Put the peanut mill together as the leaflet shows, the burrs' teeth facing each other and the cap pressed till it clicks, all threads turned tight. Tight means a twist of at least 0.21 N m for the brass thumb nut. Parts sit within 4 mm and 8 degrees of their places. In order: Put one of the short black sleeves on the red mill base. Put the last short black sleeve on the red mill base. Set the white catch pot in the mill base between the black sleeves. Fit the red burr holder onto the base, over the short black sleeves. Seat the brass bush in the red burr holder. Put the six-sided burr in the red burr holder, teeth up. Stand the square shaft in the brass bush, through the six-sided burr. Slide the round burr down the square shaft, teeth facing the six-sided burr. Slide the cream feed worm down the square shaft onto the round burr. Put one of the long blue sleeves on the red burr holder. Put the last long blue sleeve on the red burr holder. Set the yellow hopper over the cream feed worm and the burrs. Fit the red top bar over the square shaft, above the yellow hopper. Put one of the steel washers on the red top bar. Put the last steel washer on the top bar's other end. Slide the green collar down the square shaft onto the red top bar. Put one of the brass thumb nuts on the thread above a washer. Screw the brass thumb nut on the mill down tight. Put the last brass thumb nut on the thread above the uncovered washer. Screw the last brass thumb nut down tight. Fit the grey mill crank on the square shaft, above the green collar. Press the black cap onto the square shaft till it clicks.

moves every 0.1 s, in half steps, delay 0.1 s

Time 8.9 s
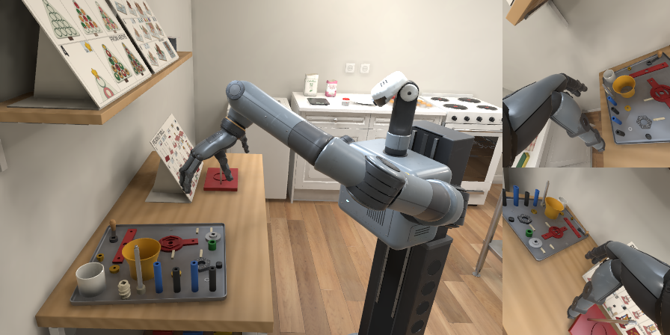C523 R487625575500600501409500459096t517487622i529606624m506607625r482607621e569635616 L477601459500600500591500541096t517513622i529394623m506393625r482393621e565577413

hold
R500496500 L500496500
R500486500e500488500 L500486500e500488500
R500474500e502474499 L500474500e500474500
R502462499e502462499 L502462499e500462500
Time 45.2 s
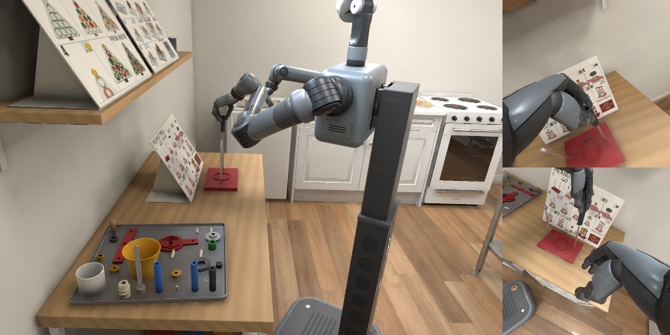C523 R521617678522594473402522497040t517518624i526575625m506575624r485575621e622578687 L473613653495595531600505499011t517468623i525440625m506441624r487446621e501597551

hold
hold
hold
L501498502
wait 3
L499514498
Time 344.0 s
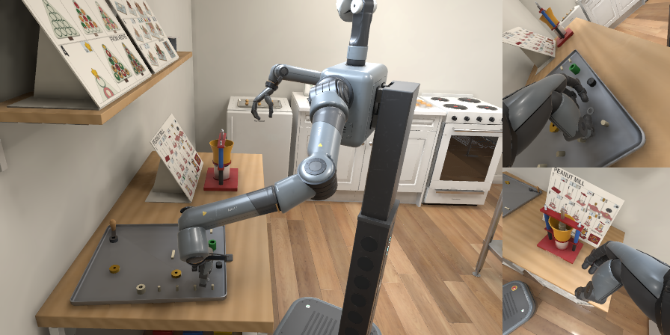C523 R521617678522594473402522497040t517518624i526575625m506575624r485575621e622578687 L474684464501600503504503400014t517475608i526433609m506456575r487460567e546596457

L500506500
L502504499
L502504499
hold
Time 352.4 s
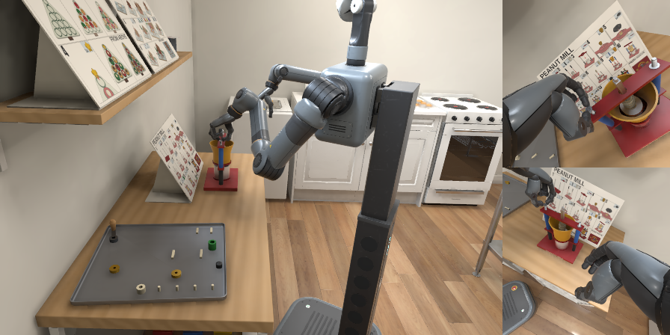C523 R521617678522594473402522497040t517518624i526575625m506575624r485575621e622577687 L472629615499600501600501495002t517469608i525444609m506456565r487458557e520620534

L500496500
hold
hold
hold
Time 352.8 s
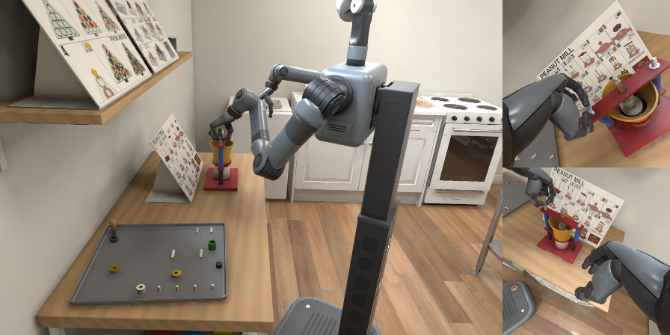C523 R521617678522594473402522497040t517518624i526575625m506575624r485575621e622577687 L472629615499600501600501495002t517469608i525444609m506456565r487458557e520620534

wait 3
L500498500
L500496500e490494495
L500496500502500499500e489494493
L499498498
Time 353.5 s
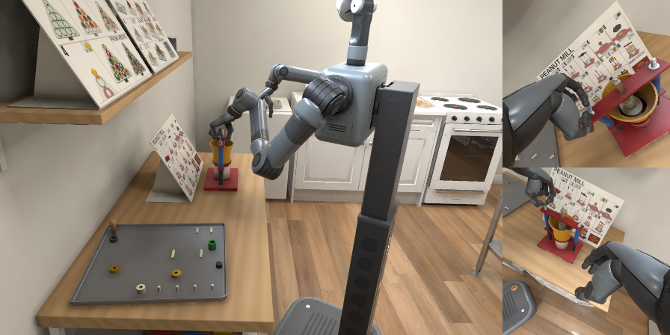C523 R521617678522594473402522497040t517518624i526575625m506575624r485575621e623577687 L472629615499600501600501495002t517469608i525444609m506456565r487458557e519620534

L499502498502500499500
hold
L500504500
L500506500
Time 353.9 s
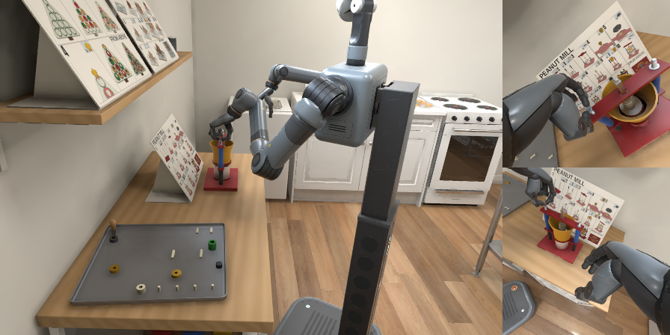C523 R521617678522594473402522497040t517518624i526575625m506575624r485575621e623577687 L472629615500600502600500495002t517469608i525444609m506456565r487458557e519620533

L500508500
L500510500
L500512500
L502510499
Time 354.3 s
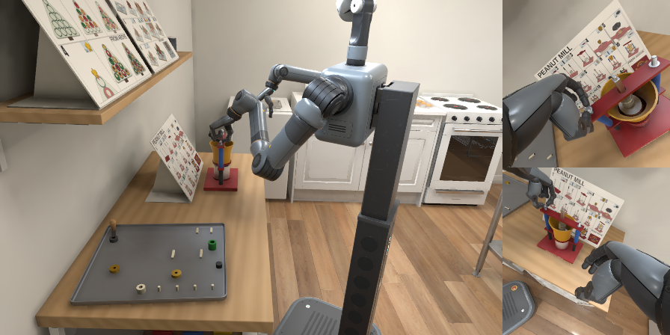C523 R521617678522594473402522497040t517518624i526575625m506575624r485575621e622577687 L472631615500600502600500495002t517469608i525444609m506456565r487458557e519620533

L502510499
L500510500
L500510500
L500506500
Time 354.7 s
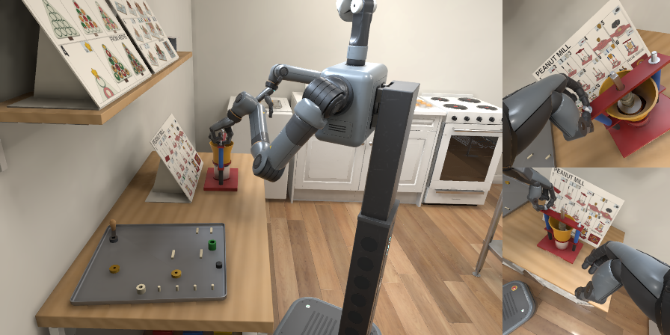C523 R521617678522594473402522497040t517518624i526575625m506575624r485575621e622577687 L472633615500600502600500495002t517469608i525444609m506456565r487458557e520621532

L500504500
hold
L500502500
hold
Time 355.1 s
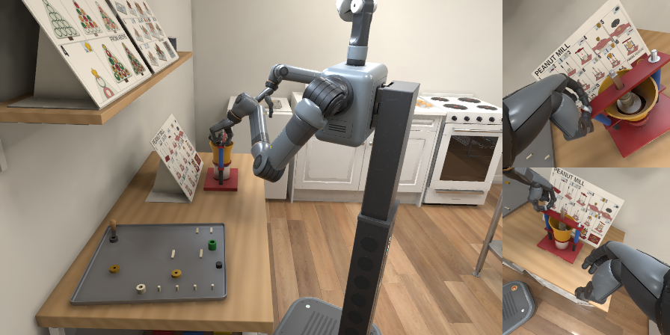C523 R521617678522594473402522497040t517518624i526575625m506575624r485575621e622577687 L472634615500600502600500495002t517469607i525444609m506456565r487458557e520621532

hold
Lt500498499i500502499
Lt501500500i500501500
Lt500501500i500499500
Lt500502500i500498500
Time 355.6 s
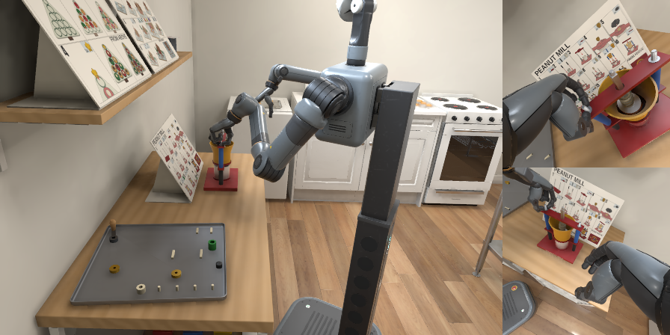C523 R521617678522594473402522497040t517518624i526575625m506575624r485575621e623577687 L472634615500600502600500495002t517469607i525444609m506456565r487458557e520621532

Lt500503500i500497500
Lt500504500i500496500
Lt500508502i501490500m500501504r500501503
Lt500507501i501489500m500500506r500501505
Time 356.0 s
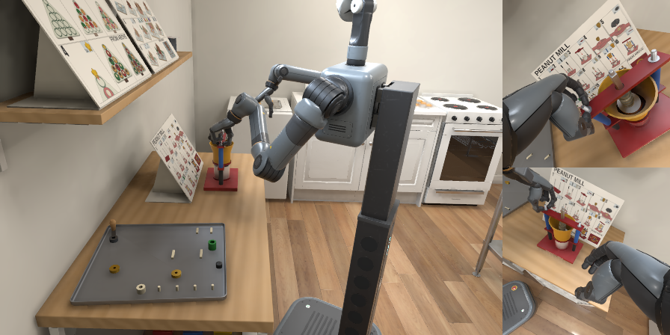C523 R521617678522594473402522497040t517518624i526575625m506575624r485575621e623577687 L472634615500600502600500495007t517472607i525441609m506456565r487458557e520621532

Li501491500m500501507r500501505
Lt500504500i500498500m500500506r500501506
L502496499i500502500m500500504
L502484499t500501500
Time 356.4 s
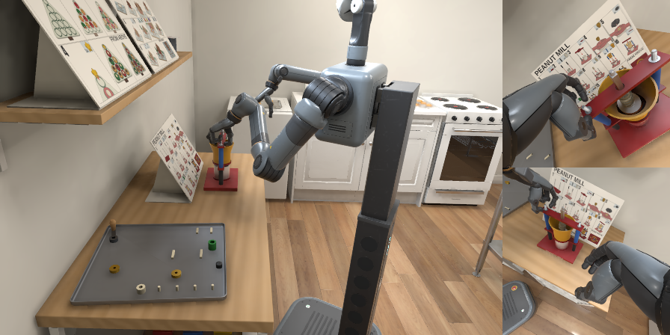C523 R521617678522594473402522497040t517518624i526575625m506575624r485575621e622577687 L472634615500600502600500495017t517477607i526432609m506457573r487460564e520621532

L500472500t500498500m500500501r500500502
L500462500t500495500m500500501
L500468500
L500484500
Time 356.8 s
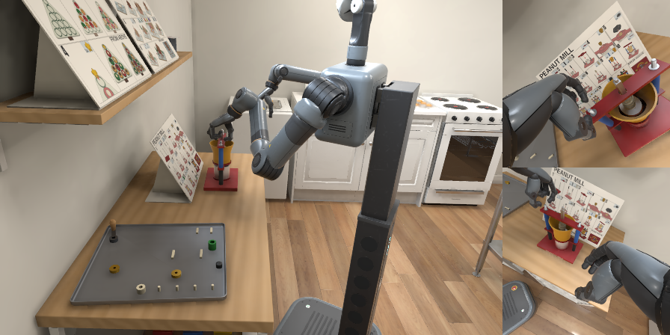C523 R521617678522594473402522497040t517518624i526575625m506575624r485575621e622577687 L472628615500600502600500495014t517476608i526434609m506457574r487460567e519620534

Lt500498500
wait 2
Lt500501501i500499503m500500501
Lt499507508i501491511m500499512
Lt499520515i502476516m500489531
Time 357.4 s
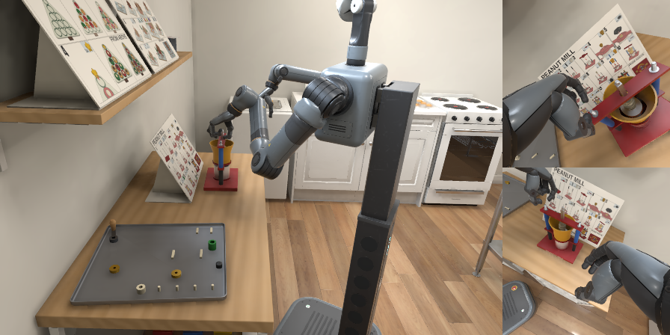C523 R521617678522594473402522497040t517518624i526575625m506575624r485575621e622577687 L472627615500600502600500495012t517473608i526433610m506457575r487460567e519619534

Lt500533514i503467512m500461546
Lt501529507i503472504m500440537
Lt501521500m500454519
Lt500510498i501493498m500472502
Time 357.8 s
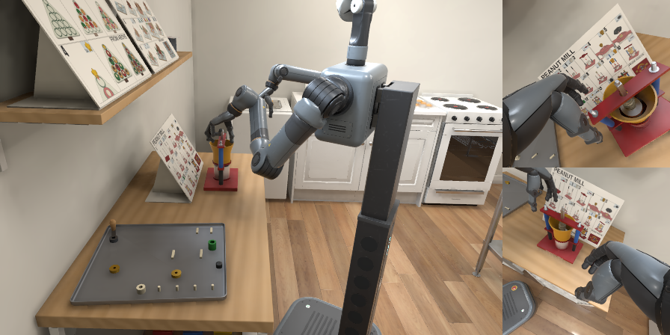C523 R521617678522594473402522497040t517518624i526575625m506575624r485575621e622577687 L472627615500600502600500495083t517505624i529399625m506413625r487460567e519619534

Lt500506499m500488499
Lm500492500
Li500499500
hold
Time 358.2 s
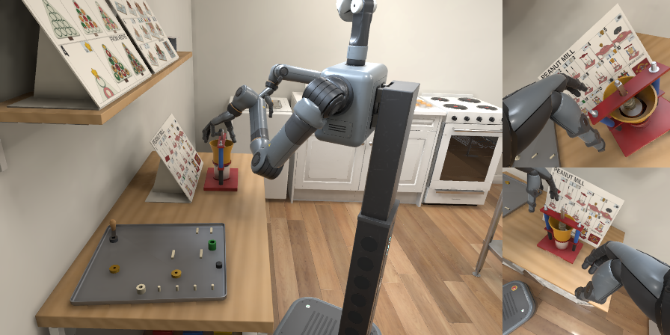C523 R521617678522594473402522497040t517518624i526575625m506575624r485575621e622577687 L472627615500600502600500495096t517513622i529394623m506394624r487460567e519619534

L499494491500502500500t500495502i499511502m500507500
L499486479502506499500t500489502i498517502m500512500
L500494451502512499500m500512500
L501518415502522499500t500488501i499510500m500512500e516520403
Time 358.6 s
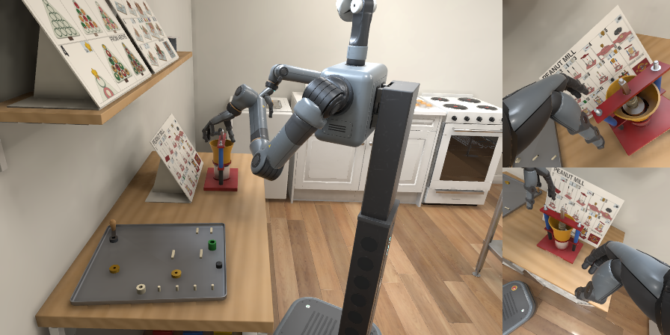C523 R521617679522594473402522497040t517518624i526575625m506575624r485575621e623577687 L472625610500600503599500490083t517505624i528409625m506403625r487460567e519621529

L500534390503528498500t500492500i499510499m500512500e531520371
L500538382503528498500i499510500m500512500e548512365
L501540384503528498500t500496498i499510500m500512500e558498368
L502540388503528498500t500492499i500505500m500511500
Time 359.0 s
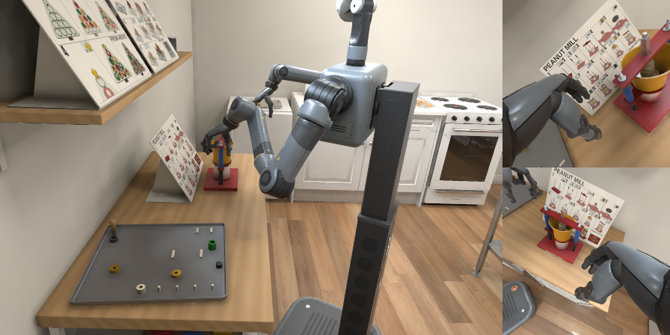C523 R520617678522594473402522497040t517518624i526575625m506575624r485575621e622577687 L472633588502600505596499472063t517497624i527419625m506416625r487460567e525624507

L503540390503530498500t500489500i500505500m500505500
L503540390501530497500t499488500m500504500
L499540388501528497500t500498500i500503500r500500499
L498540386503528498500t500496499i500504499m500505499r500500497
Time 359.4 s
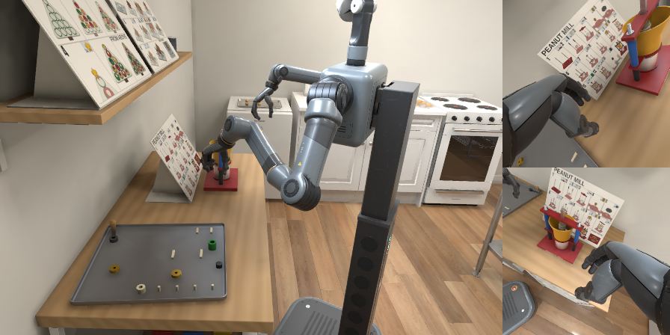C523 R521617678522594473402522497040t517518624i526575625m506575624r485575621e622577687 L473642564505600506587498450045t517485624i526424625m506424625r487460567e540618480

L501540387503528498500t500498500i500501500m500501500r500501500
L502540388503528498500i500501500m500501500r500500501
L501540387503528498500t500494500i500502500m500502500r500500499
L499540388503528498500t500499500i500499500m500499500r500499501
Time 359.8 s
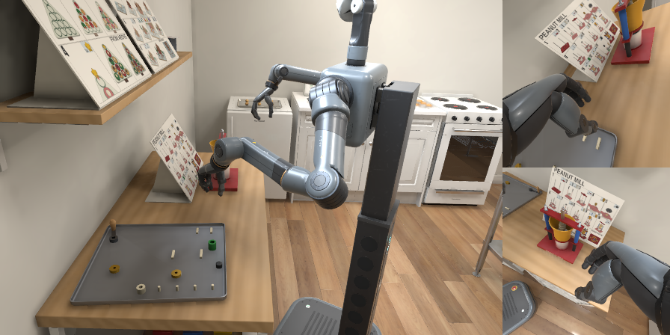C523 R521617678522594473402522497040t517518624i526575625m506575624r485575621e622577687 L473650539508599508574499433040t517483623i526426625m506426624r487460566e554605462

L499542388503528498500t500499500e518446465
L499542388502528496500e512462478
L501540394501528497500e504478488
L502540407502526499500
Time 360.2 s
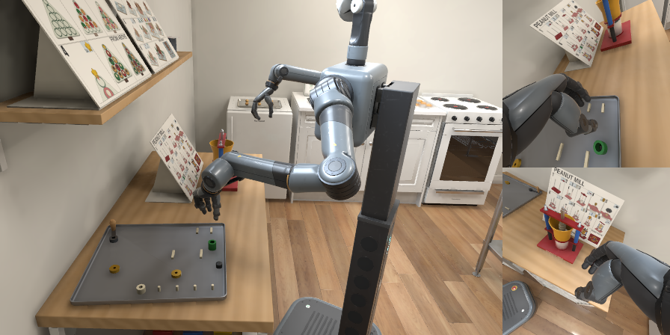C523 R521617678522594473402522497040t517518624i526575625m506575624r485575621e623577687 L473659514511599508558500419039t517481623i526425625m506425624r487459567e559593454

L501542433502518499500
L500544469
L500536493499502498500
L500516500
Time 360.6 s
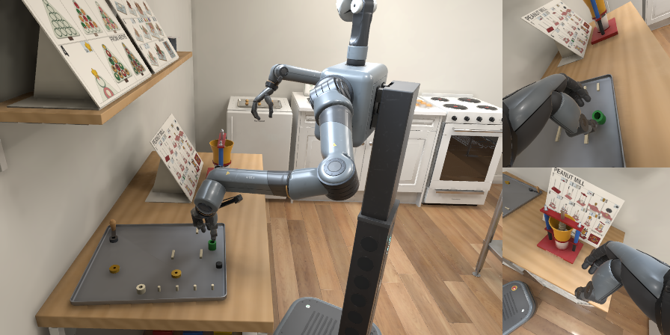C523 R521617678522594473402522497040t517518624i526575625m506575624r485575621e623577687 L473669502512599508549501413040t517481623i526425625m506425624r487459567e558594454

hold
hold
hold
hold
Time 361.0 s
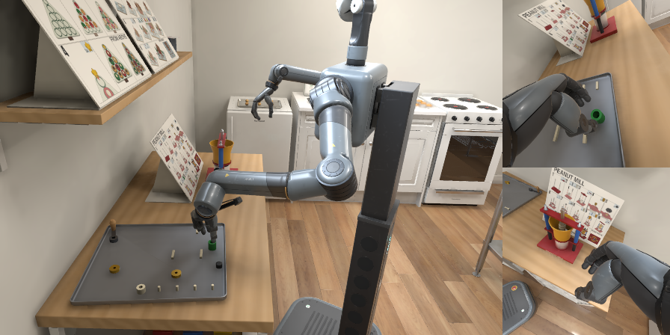C523 R521617678522594473402522497040t517518624i526575625m506575624r485575621e623577687 L473670502513599508549500413040t517481623i526425625m506425624r487459567e558595455

L506512501
L509526504
L509532504
L507530503
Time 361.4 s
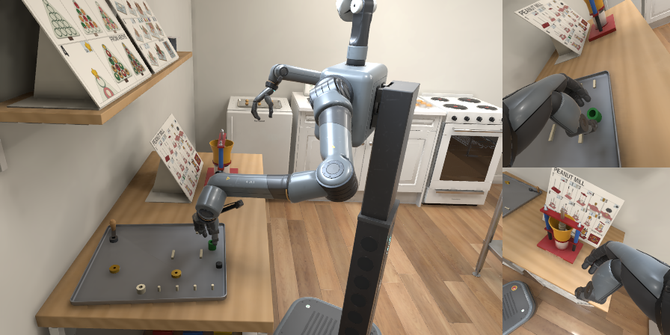C523 R521617678522594473402522497040t517518624i526575625m506575624r485575621e623577687 L475674502513599508549500413040t517481623i526425625m506425624r487459567e558595455

L503524501
L500518500
hold
hold
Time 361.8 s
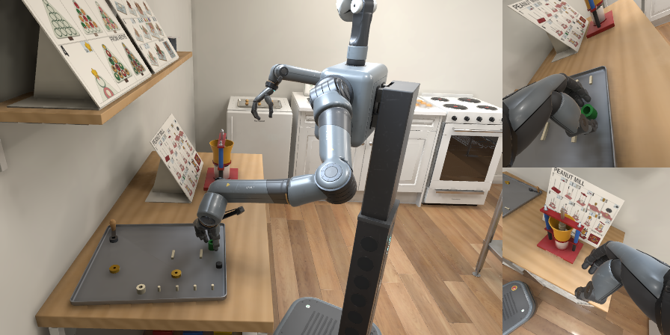C523 R521617678522594473402522497040t517518624i526575625m506575624r485575621e623577687 L475678503513599508549500413040t517481623i526425625m506425624r487459567e558598457

hold
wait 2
Lt500495500i500505500m500505500
hold
Lm500505500
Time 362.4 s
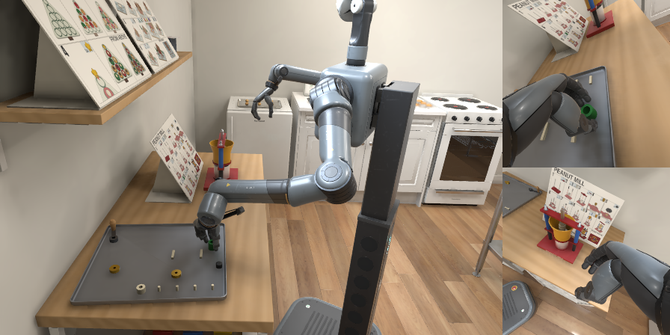C523 R521617678522594473402522497040t517518624i526575625m506575624r485575621e622577687 L475678503513599508549500413035t517479623i526427625m506427624r487459567e558598457

Lt500496500i500505500m500505500
Lt500496500i500505500m500505500
Li500505500m500505500
Lt500496500i500505500m500505500
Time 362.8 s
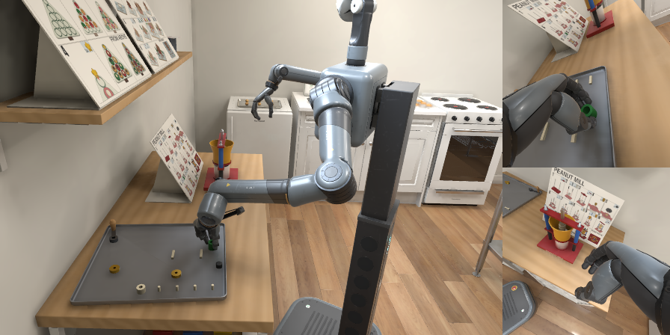C523 R521617678522594473402522497040t517518624i526575625m506575624r485575621e622577687 L475678503513599508549500413024t517474624i525434625m506434624r487459567e558598457

Lt500496500i500505500m500505500
Lt500501500i500501500m500505500
Lt500497499i500502499m500501499
Lt501492498i500504499m500502499r500500498
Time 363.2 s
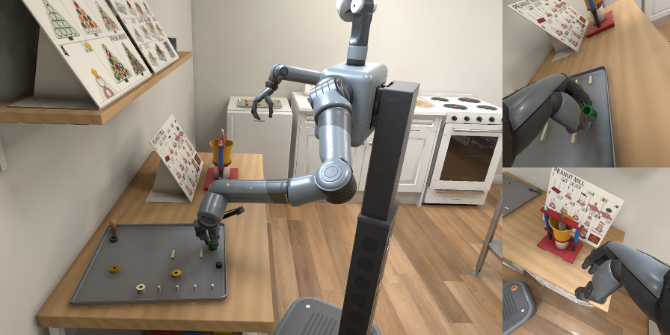C523 R521617678522594473402522497040t517518624i526575625m506575624r485575621e622577687 L475678503513599508549500413021t517475624i525436625m506438625r487459567e558598457

Lt501488497m500502498r500500497
L500498500t501490498i500504499
L500490500i500506498m500504498r500500497
L500480500r500500497
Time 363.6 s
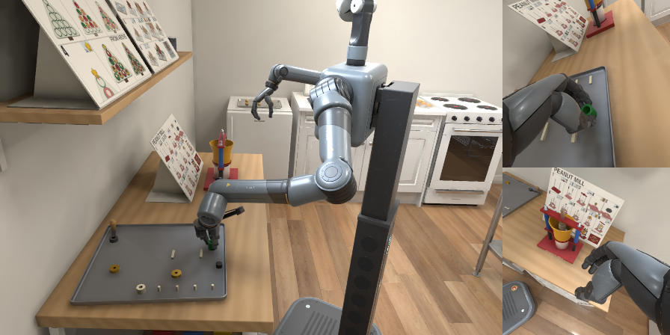C523 R521617678522594473402522497040t517518624i526575625m506575624r485575621e622577687 L475678503513599508549500413019t517472623i525436625m506437624r487459564e558598457

L500470500m500504499
L500466500t501491498r500500497
L500470500501500502500
L500478500
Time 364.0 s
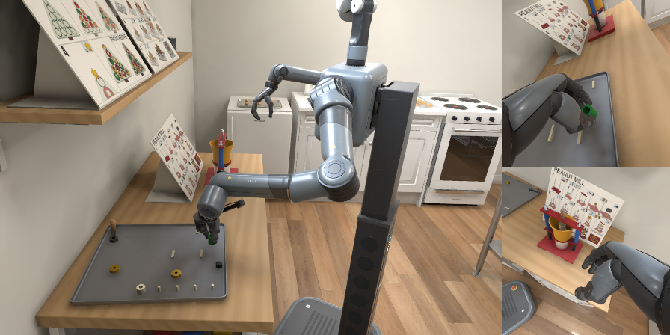C523 R521617678522594473402522497040t517518624i526575625m506575624r485575621e622577687 L475672503512599508549500413019t517473623i525437625m506438624r487459561e559595455

Lt501490498r500499497
Lt501489498
Lm500504498
Lt501489497r500499498
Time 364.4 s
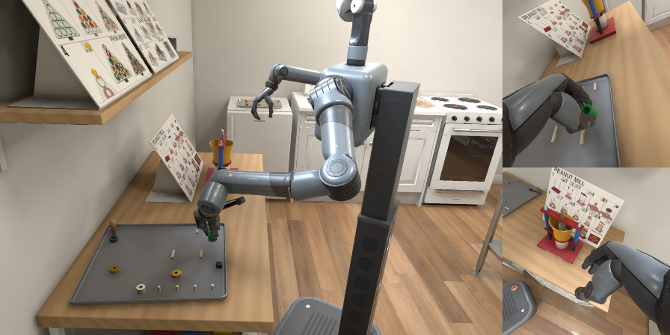C523 R521617678522594473402522497040t517518624i526575625m506575624r485575621e622577687 L475670503512599508549501413019t517472624i525436625m506437624r487458558e560594455

L500488500i499507498m500505498
L500464500
L501446521t501489497
L500436557500504500500t501488497
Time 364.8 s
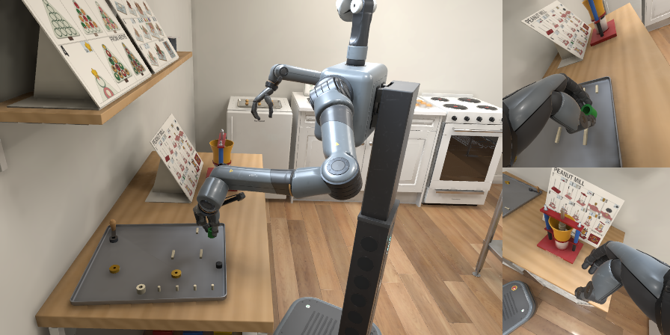C523 R520617678522594473402522497040t517518624i526575625m506575624r485575621e622577687 L475665503512599508549501413019t517472623i525436625m506438624r486457556e560593454

L498438588499510498500
L497448605499510498500e452490499
L496456613500510500500
L499458613500512500500
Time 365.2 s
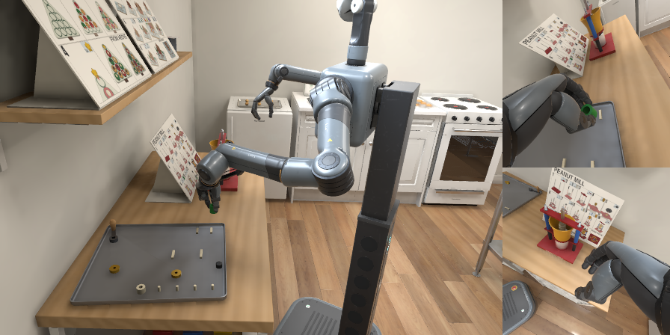C523 R521617678522594473402522497040t517518624i526575625m506575624r485575621e622577687 L475652523513599506544500410018t517472623i525436625m506438624r486457556e554590453

L499456613500512500500t501487497
L499456613503510501500
L499456613503510501500
L498456612500510500500
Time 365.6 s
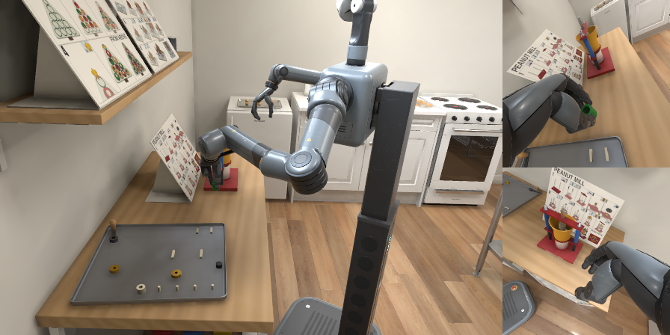C523 R521617678522594473402522497040t517518624i526575625m506575624r485575621e623577687 L474643548513599505536500407018t517472623i525436625m506437624r486457556e539592457

L498458612500510500500
L496458613503510501500
L496456613503510501500
L498456612502510499500
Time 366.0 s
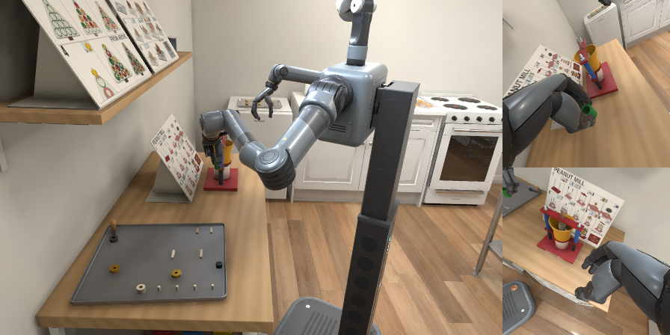C523 R520617678522594473402522497040t517518624i526575625m506575624r485575621e622577687 L474633573514599504528500404018t517472623i525436625m506437624r486457556e520595469

L499456613503510501500
L499456613501510502500
L498456612501510502500
L498456612502512499500
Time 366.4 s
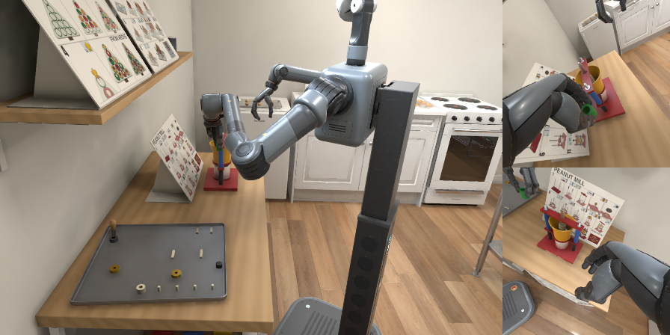C523 R521617678522594473402522497040t517518624i526575625m506575624r485575621e622577687 L474624597514599502520499402018t517472623i525436625m506437624r486457556e504598489

L498456612502512499500
L498456612501510502500
L499460606501508502500
L499464597503508501500
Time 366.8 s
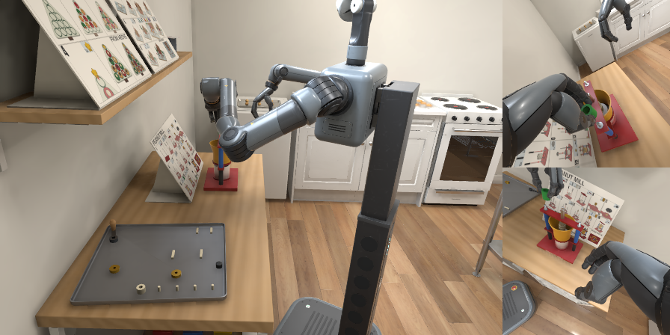C523 R520617678522594473402522497040t517518624i526575625m506575624r485575621e623577687 L473613625515599500511499401018t517472623i525436625m506437624r486457556e492593519

L499484571503506501500
L498514534
L498526508
L499514498
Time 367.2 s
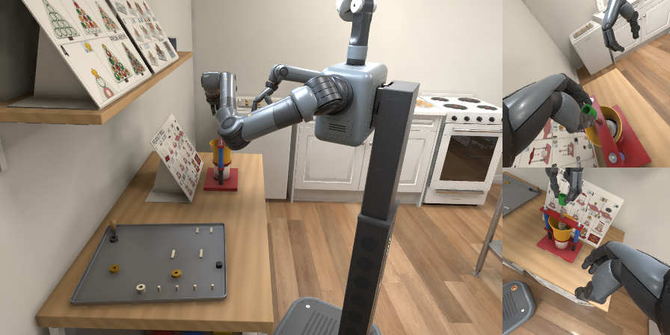C523 R521617679522594473402522497040t517518624i526575625m506575624r485575621e623577687 L473614635515599500508499400018t517472623i525436625m506437624r486457556e491591528

hold
hold
L500500500500502500500
hold
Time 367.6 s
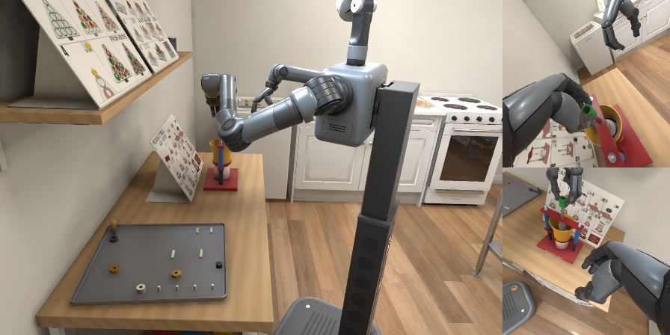C523 R521617678522594473402522497040t517518624i526575625m506575624r485575621e622577687 L473615635514599501508500400018t517472623i525436625m506437624r486457556e492592528

L499500498500500500500
hold
hold
L501498497
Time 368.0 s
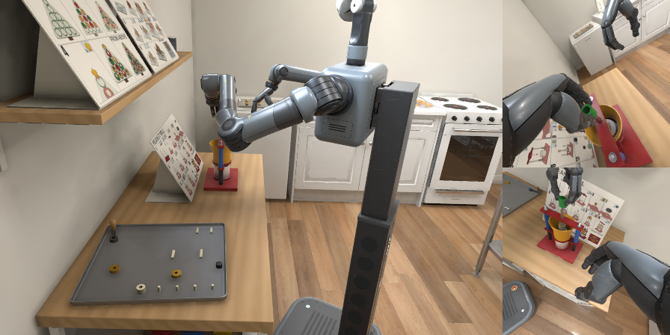C523 R520617678522594473402522497040t517518624i526575625m506575624r485575621e622577687 L473615635514599501507500400018t517472623i525436625m506437624r486457556e492592528

hold
hold
hold
L500502500
L501506502
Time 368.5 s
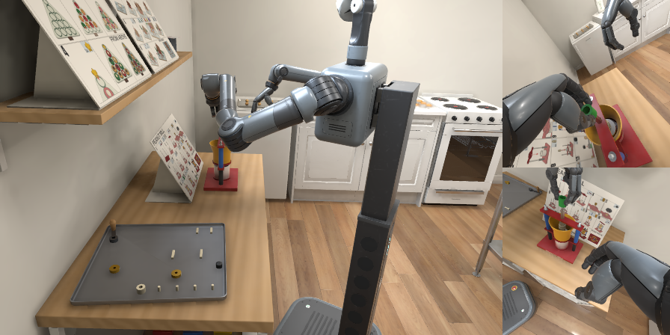C523 R521617678522594473402522497040t517518624i526575625m506575624r485575621e623577687 L473615635514599501507500400018t517472623i525436625m506437624r486457556e492592528

L504508502
L503508501
L500506500
L500506500
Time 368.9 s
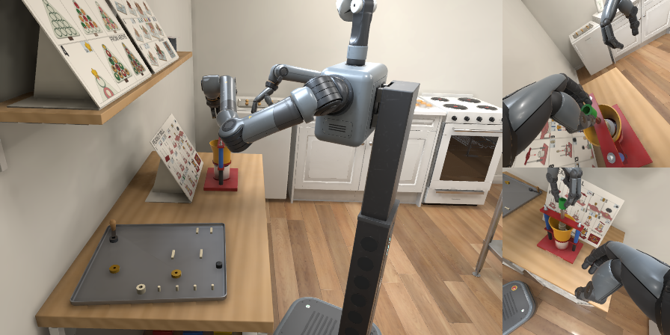C523 R521617678522594473402522497040t517518624i526575625m506575624r485575621e623577687 L473616635514599501507500400018t517472623i525436625m506437624r486457556e492593528

L500506500
L500506500
L500506500
L500506500
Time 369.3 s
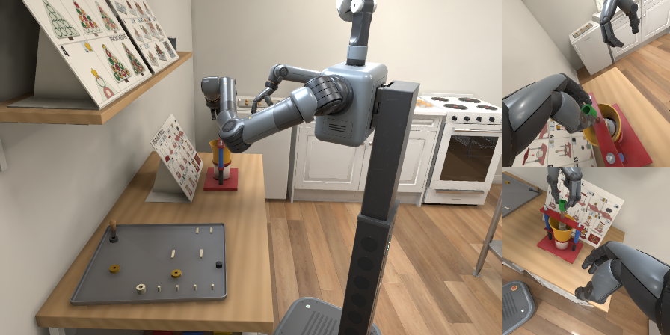C523 R521617678522594473402522497040t517518624i526575625m506575624r485575621e623577687 L473618635514599501507500400018t517472623i525436625m506437624r486457556e492593528

L500504500
L502504499
L502506499
L499506498
